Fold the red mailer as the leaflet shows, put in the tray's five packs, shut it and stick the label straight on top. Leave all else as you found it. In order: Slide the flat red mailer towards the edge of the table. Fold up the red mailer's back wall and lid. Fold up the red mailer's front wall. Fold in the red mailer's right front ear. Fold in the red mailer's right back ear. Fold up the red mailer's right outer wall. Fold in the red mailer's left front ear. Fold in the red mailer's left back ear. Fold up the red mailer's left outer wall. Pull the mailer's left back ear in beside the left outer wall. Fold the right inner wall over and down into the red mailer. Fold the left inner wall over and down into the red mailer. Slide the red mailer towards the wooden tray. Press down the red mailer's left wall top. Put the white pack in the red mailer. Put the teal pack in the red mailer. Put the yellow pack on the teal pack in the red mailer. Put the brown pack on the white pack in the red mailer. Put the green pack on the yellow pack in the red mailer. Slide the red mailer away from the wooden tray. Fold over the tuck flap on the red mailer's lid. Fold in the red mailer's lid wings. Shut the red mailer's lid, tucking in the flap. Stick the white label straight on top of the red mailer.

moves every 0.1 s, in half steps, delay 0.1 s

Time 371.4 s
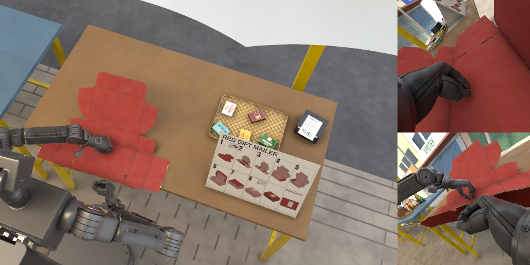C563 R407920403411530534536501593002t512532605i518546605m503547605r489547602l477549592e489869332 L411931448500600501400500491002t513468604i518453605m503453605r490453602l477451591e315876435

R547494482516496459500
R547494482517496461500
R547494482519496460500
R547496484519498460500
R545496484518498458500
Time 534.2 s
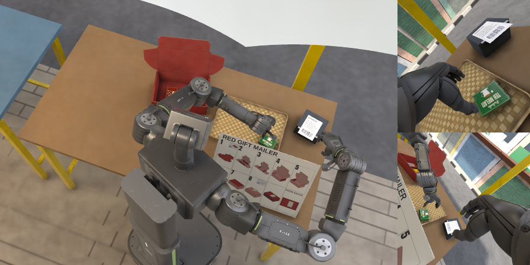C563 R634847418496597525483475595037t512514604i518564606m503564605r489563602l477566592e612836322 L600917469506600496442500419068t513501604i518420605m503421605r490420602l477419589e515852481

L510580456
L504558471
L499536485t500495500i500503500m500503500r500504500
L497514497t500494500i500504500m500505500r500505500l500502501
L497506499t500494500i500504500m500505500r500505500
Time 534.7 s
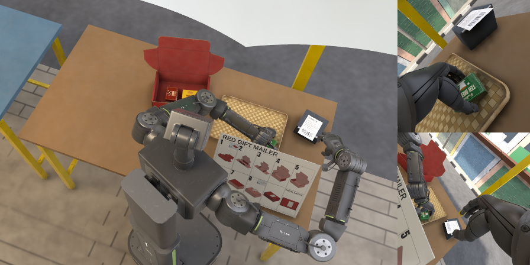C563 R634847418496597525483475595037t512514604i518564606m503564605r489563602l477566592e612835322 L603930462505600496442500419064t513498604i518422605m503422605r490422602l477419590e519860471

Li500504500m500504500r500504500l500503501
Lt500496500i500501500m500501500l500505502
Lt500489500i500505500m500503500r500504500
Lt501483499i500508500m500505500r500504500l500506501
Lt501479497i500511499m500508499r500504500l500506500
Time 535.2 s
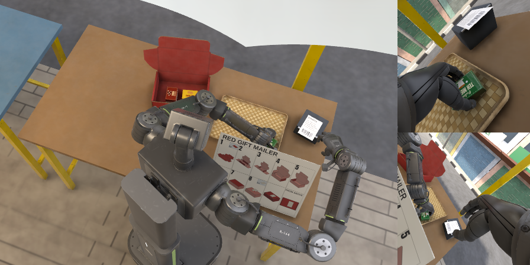C563 R634847418496597525483475595037t512514604i518564606m503564605r489563602l477566592e612836322 L603931462506600496442500419050t513489604i518427605m503426605r490428602l477425592e519860471

Li500511500
Lt501480496i500513499m500508499l500499500
Lt500480496r500504500l500501500
hold
Ll500501500
hold
L494484507
L492460518
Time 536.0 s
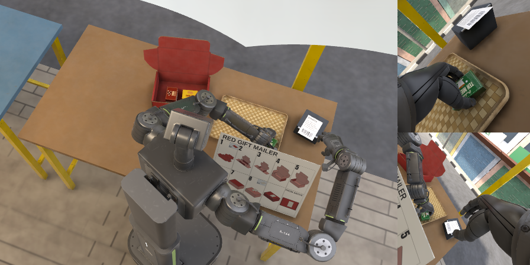C563 R634847418496597525483475595037t512514604i518564606m503564605r489563602l477566592e612836322 L603931462506600496442500419047t513488605i518428605m503429605r489429602l477429592e519860471

L491438533
L488430543
L486432548e483456540
L486434550
L487448541
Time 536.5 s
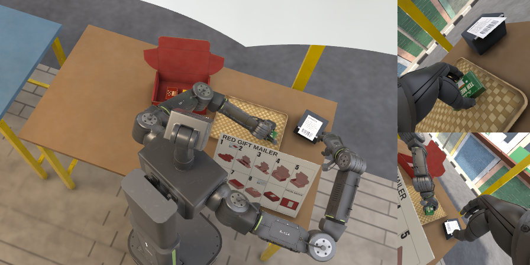C563 R634847418496597525483475595037t512514604i518564606m503564605r489563602l477566592e612836322 L601920468506600496442500419047t513488605i518429605m503429605r489429602l477429592e516854478

L492468524
hold
hold
Lt499479496m500506500l500501500
hold
L473494514500496500500
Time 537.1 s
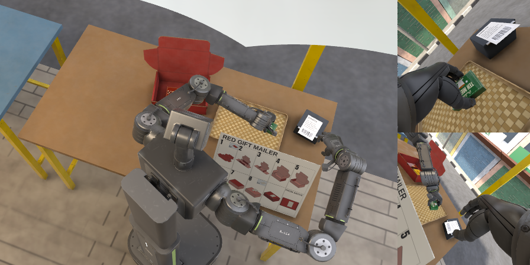C563 R634847418496597525483475595037t512514604i518564606m503564605r489563602l477566592e612835322 L600913474506600496442500419047t513488605i518429605m503429605r489429602l477430592e514850482

L436490534500490500500
L402484553500484500500e430476558
L386484561500482500500e421456563
L380484563500480500500e421440559
L380484563501480502500e420438550
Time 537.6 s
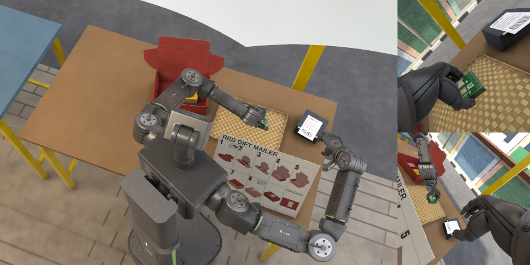C563 R633847418496597525483475595037t512514604i518564606m503564605r489563602l477566592e612836322 L587911481506600497448501415047t513488605i518429605m503429605r489429602l477430592e503847490

L380484563499480503500e416442544
L380484563499480503500e407454538
L380484563498480501500e401466532
L380484563498480501500
L380484563499480503500
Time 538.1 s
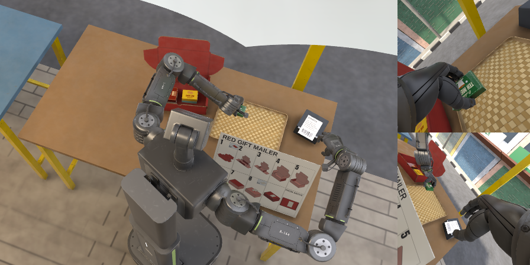C563 R634847418496597525483475595037t512514604i518564606m503564605r489563602l477566592e612836322 L562908494507600498461501408047t513488605i518429605m503429605r489429602l477430592e484835500

L380484563501480502500
L380484563501480502500e390482502
L382484562500480500500
L382484562500480500500
L382484562500480500500
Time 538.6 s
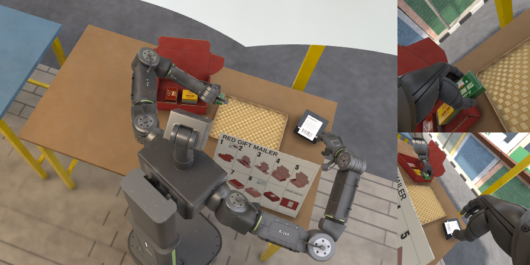C563 R633847418496597525483475595037t512514604i518564606m503564605r489563602l477566592e612836322 L537905508507600498475500403047t513488605i518429605m503429605r489429602l477430592e459832502

L382484562501480502500
L384484562501480502500
L407508549501484502500
L445544529
L478578510
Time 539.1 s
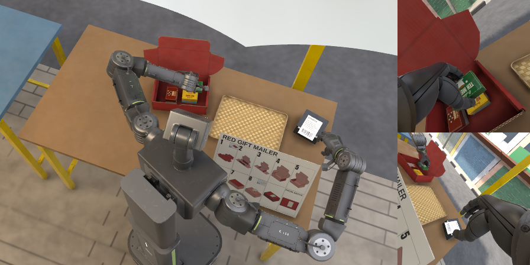C563 R633847418496597525483475595037t512514604i518564606m503564605r489563602l477566592e612836323 L513902521507600499489500401047t513488605i518429605m503429605r489429602l477430592e436831496

L496592501
L499582498
L499558496e529516509
L497532497
hold
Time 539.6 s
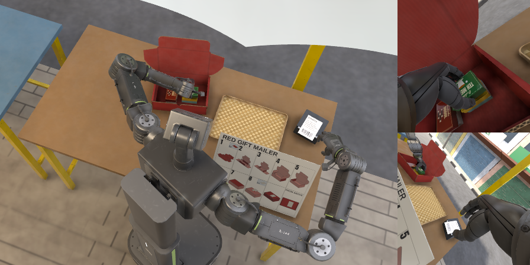C563 R634847418496597525483475595037t512514604i518564606m503564605r489563602l477566592e612836323 L510919523506600500490500400047t513488605i518429605m503429605r489429602l477430592e439836497

hold
hold
hold
Lt498479496m501506499r501503500
L499498498
hold
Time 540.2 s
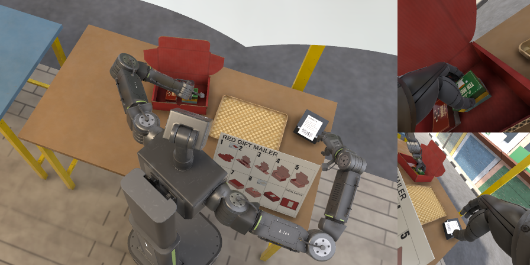C563 R633847418496597525483475595037t512514604i518564606m503564605r489563602l477566592e612836322 L510921523506600500490500400047t512488605i518429605m503429605r490429602l477430592e441836497

L501498497
hold
L499498498
Lt501479496i499511499l499502500
hold
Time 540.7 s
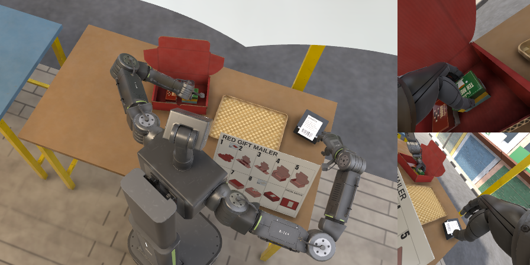C563 R633847418496597525483475595037t512514604i518564606m503564605r489563602l477566592e612836322 L511921523506600500490500400047t511488605i518429605m504429605r490429602l477429592e441836497

Lt500485498i500508500m500504500r500502500l500501500
Lt500496500i500502500m500501500r500501500l501500500
Lt499501500i500499500m500499500r500499500l501499500
Lt499501500i500499500m500499500r500498500
Lt500501500i500498500m500498500r500497500l500497500
